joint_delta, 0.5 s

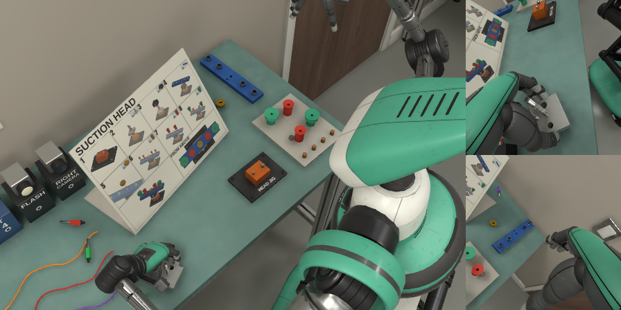R joints 31 75 26 117 82 -107 21, 391 -405 1169, 0 0 -100, 100 0 0, 96, tips 15 -12 123, 21 106 124, 4 106 125, -13 107 122, -28 104 102. L joints 38 55 -23 91 98 -95 -59, 443 288 877, -20 -2 -98, -12 99 0, 53, tips 15 -12 124, 23 -79 126, 6 -79 125, -10 -41 57, -21 -41 52. Torso joints 237. Base. Camera 69 621 2099, 27 -49 -83, -88 -48 -1

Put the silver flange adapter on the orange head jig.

L562390421610455491635485t502477496i499511499m500511498r500498499l500499499 B500500500
